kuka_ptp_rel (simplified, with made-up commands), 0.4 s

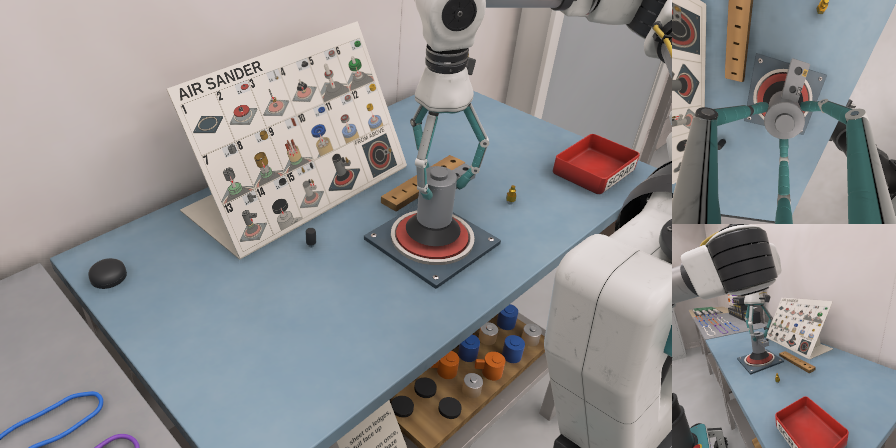R joints 113 52 -95 112 -77 96 73, 445 -173 127, -2 -3 -100, -97 23 1, 55, tips 0 -33 199, 30 17 200, -30 17 199. Torso joints 282. Base. Camera -90 494 705, 60 -51 -62, -65 -76 -1

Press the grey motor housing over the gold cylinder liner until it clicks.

PTP_REL {A1 -0.02, A2 0.00, A3 -0.01, A4 -0.10, A5 -0.01, A6 0.00, A7 -0.10}
GRIP(63.9)
SET_thumb({thumb_x 0.0, thumb_y -5.0, thumb_z 1.1})
SET_index({index_x 4.7, index_y 3.2, index_z 0.2})
SET_middle({middle_x -4.8, middle_y 2.9, middle_z 0.1})
